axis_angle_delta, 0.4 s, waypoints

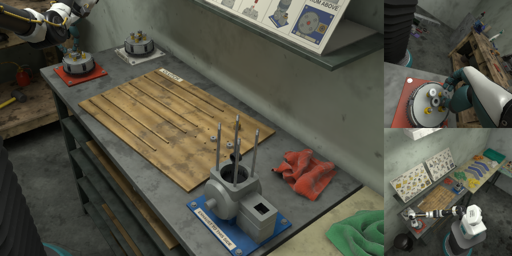R 519 -343 101, 0 0 -100, 1 100 0, 19, tips 15 30 124, 24 64 125, 6 64 125, -10 40 66, -21 39 59. Base. Camera -883 -508 759, 77 -17 -61, -21 -98 0

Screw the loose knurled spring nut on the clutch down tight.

position: 0.0 0.0 0.0; rotation: 0.00 0.04 -1.00 2.6; gripper: 1.2; thumb: 0.0 0.4 0.0; index: 0.0 -0.4 0.0; middle: 0.0 -0.5 0.0; ring: 0.0 0.0 0.0; little: 0.0 0.0 0.0
base: 0.0 0.0 0.0
